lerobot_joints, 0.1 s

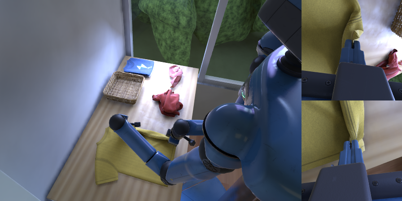R joints -53 -6 118 -17 -111 29, 315 -7 49, 22 -16 -96, 27 -94 22, 2. L joints -3 13 98 24 -90 31, 576 97 89, 30 -43 -85, 32 -80 51, 3. Torso joints 661. Base. Camera 90 542 1036, 37 -54 -75, -80 -59 3
{"right_j1.pos": -52.6, "right_j2.pos": -6.0, "right_j3.pos": 117.9, "right_j4.pos": -16.9, "right_j5.pos": -110.8, "right_j6.pos": 29.3, "right_grip.pos": 3, "left_j1.pos": -3.1, "left_j2.pos": 13.3, "left_j3.pos": 97.8, "left_j4.pos": 24.2, "left_j5.pos": -90.2, "left_j6.pos": 31.2, "left_grip.pos": 3, "t1.pos": 660.5, "forward.pos": 0.0, "left.pos": 0.0, "turn_left.pos": 0.0}

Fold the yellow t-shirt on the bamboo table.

{"right_j1.pos": -54.0, "right_j2.pos": -3.9, "right_j3.pos": 115.0, "right_j4.pos": -17.8, "right_j5.pos": -112.8, "right_j6.pos": 30.3, "right_grip.pos": 2, "left_j1.pos": 1.5, "left_j2.pos": 11.0, "left_j3.pos": 97.8, "left_j4.pos": 29.0, "left_j5.pos": -89.0, "left_j6.pos": 31.7, "left_grip.pos": 1, "t1.pos": 660.5, "forward.pos": 0.0, "left.pos": 0.1, "turn_left.pos": 0.0}
